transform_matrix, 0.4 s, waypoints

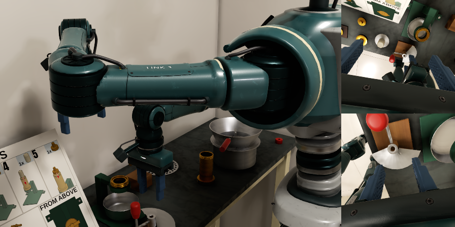R 350 160 128, -1 0 -100, 100 -8 0, 46. L 486 238 323, 0 0 -100, 0 -100 0, 110. Base. Camera -181 873 680, 51 -78 -36, -84 -55 -1
right matrix: 0.084 0.996 -0.005 0.350 0.996 -0.084 -0.002 0.160 -0.003 -0.005 -1.000 0.128; gripper: 0.046
left matrix: 1.000 0.001 0.000 0.486 0.001 -1.000 0.000 0.238 0.000 0.000 -1.000 0.323; gripper: 0.110
base: 0.000 0.000 0.000

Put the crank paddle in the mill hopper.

right matrix: 0.084 0.996 -0.005 0.344 0.996 -0.084 -0.003 0.173 -0.003 -0.005 -1.000 0.075
